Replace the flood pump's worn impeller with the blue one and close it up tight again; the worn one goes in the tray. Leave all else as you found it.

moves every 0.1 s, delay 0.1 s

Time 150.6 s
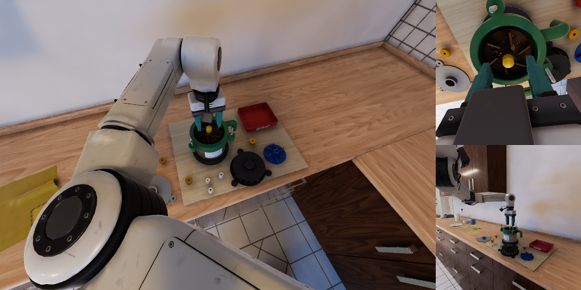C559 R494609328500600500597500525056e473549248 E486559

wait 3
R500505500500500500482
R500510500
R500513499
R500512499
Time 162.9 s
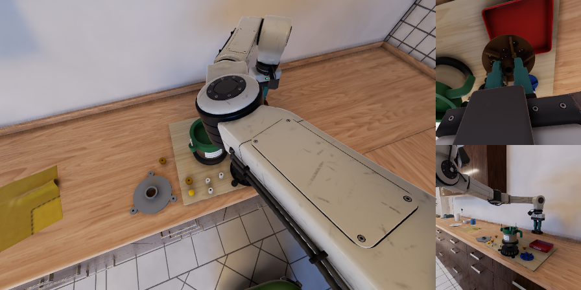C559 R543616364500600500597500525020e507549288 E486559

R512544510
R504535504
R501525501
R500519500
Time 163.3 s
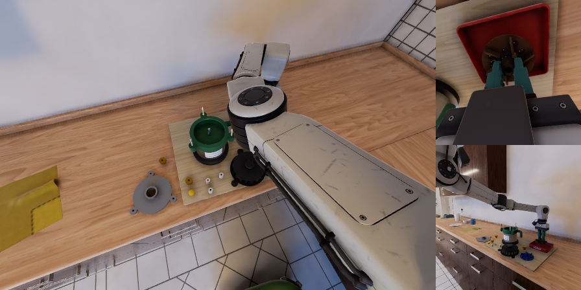C559 R548633368500600500597500525020e520557292 E486559

R500517500
R499516500
R500516499
R500512499
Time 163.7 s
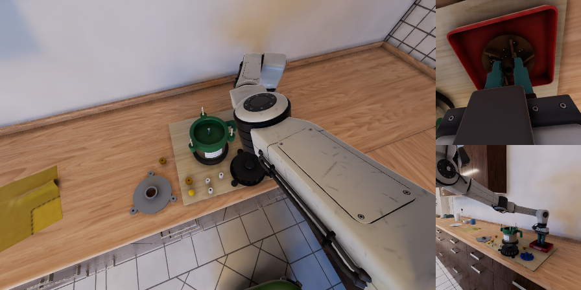C559 R548641368500600500597500525020e523561292 E486559

R500505500
hold
hold
hold
R500500500500500500519
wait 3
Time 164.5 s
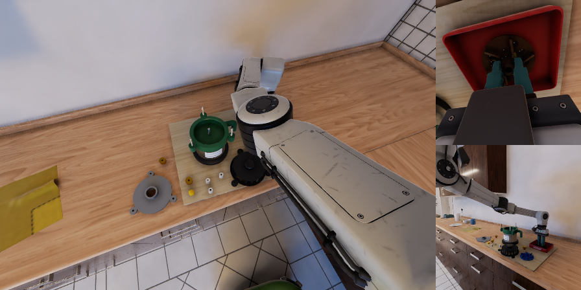C559 R548643368500600500597500525020e524562292 E486559

hold
hold
hold
hold
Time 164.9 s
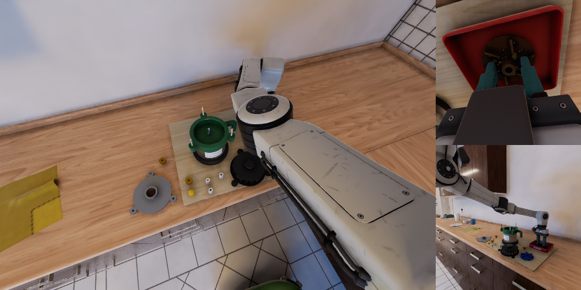C559 R548643368500600500597500525039e524562292 E486559

R500494499e496495501
R500484499e492490502
R502482493
R505490481
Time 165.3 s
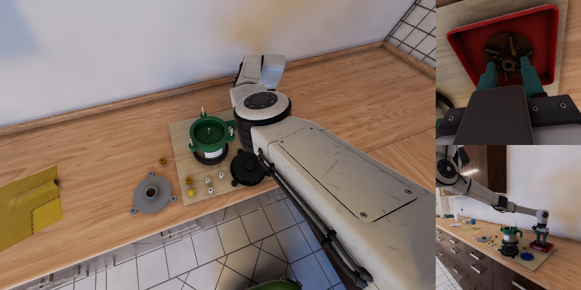C559 R548639368500600500597500525039e523560292 E486559

R509497467
R513499454
R515500447e467510475
R515500445e471508476
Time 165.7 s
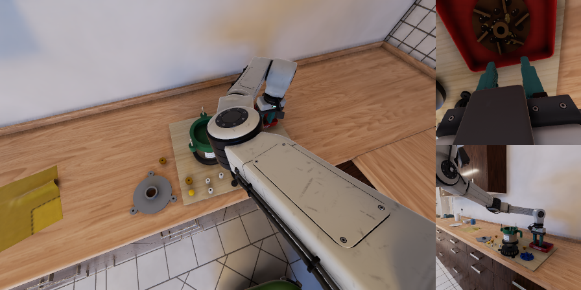C559 R552638352500600501597500525039e510563285 E486559

R516500445e476510476
R516500445e480510477
R514500452e485508481
R510500463e490506487
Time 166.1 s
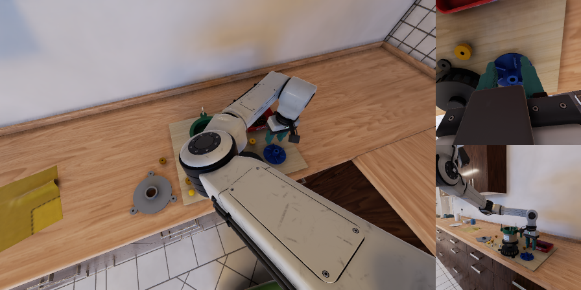C559 R558638330500600501597500525039e499567274 E486559

R506500477
R503500490
hold
hold
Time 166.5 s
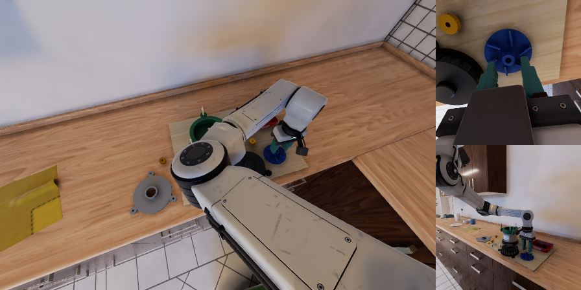C559 R560638321500600501597500525039e496568270 E486559

hold
R500505500
R500511501
R500514501
R500513501
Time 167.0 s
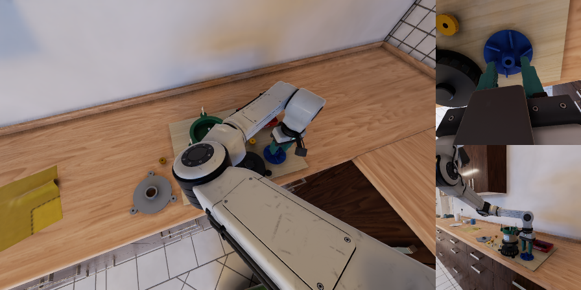C559 R561640322500600500597500525039e497570270 E486559

R500508500
hold
hold
hold
hold
